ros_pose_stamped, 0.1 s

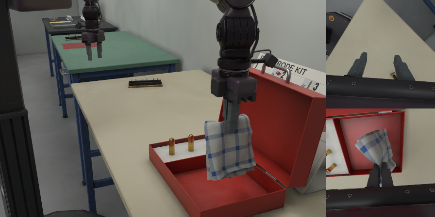R 229 -727 1016, 0 1 -100, -23 -97 -1, 4. L 382 336 970, 0 0 -100, 94 35 0, 55. Base. Camera -304 -1238 1333, 53 77 -35, 82 -57 -1
right_pose: {position: {x: 0.2294, y: -0.7275, z: 1.0161}, orientation: {x: -0.993, y: 0.118, z: 0.003, w: 0.004}}
right_gripper: {position: 0.0041}
left_pose: {position: {x: 0.3822, y: 0.3365, z: 0.9699}, orientation: {x: 0.570, y: 0.822, z: -0.001, w: 0.000}}
left_gripper: {position: 0.0550}
base: {forward: 0.0000, left: 0.0000, turn_left: 0.000}

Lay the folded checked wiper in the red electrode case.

right_pose: {position: {x: 0.2268, y: -0.7503, z: 1.0027}, orientation: {x: -0.993, y: 0.118, z: 0.002, w: 0.000}}
right_gripper: {position: 0.0061}
left_pose: {position: {x: 0.3822, y: 0.3369, z: 0.9698}, orientation: {x: 0.570, y: 0.822, z: -0.002, w: 0.001}}
base: {forward: 0.0000, left: 0.0001, turn_left: 0.000}
